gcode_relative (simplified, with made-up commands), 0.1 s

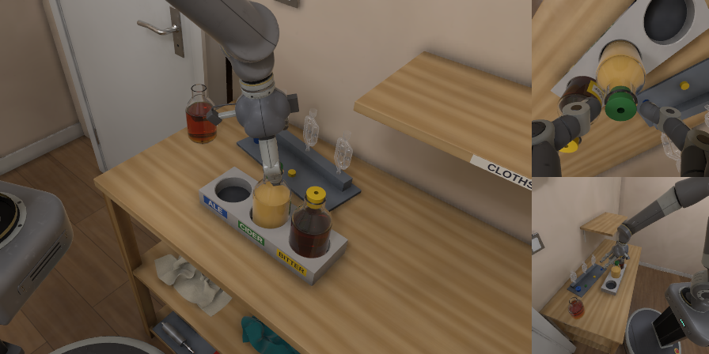R 408 -380 193, 7 -18 -98, 95 32 1, 46, tips 0 -35 176, 30 120 162, 0 34 178, -30 117 163. Base. Camera -238 -528 754, 72 18 -67, 27 -96 3

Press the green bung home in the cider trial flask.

G91 G1 X0.9 Y-0.5 Z10.0 A0.0 B0.0 C0.0 S46.4
M100 (index) 0.0 0.9 -0.4
M100 (ring) 0.0 1.0 -1.7
